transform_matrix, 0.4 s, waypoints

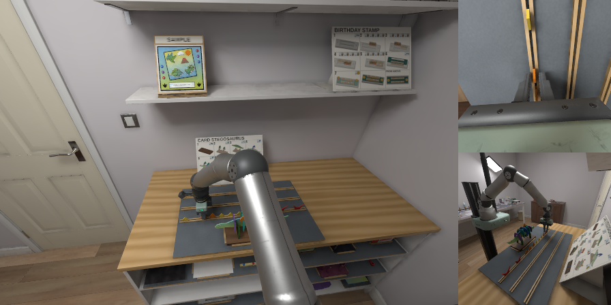R 591 197 868, 0 0 -100, 100 -1 0, 15. Base. Camera 21 139 1603, 83 -10 -55, -12 -99 0
matrix: 0.007 1.000 0.001 0.591 1.000 -0.007 0.001 0.197 0.001 0.001 -1.000 0.868; gripper: 0.015
base: 0.000 0.000 0.000

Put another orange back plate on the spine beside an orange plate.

matrix: -0.002 1.000 0.001 0.591 1.000 0.002 0.001 0.197 0.001 0.001 -1.000 0.868; gripper: 0.000
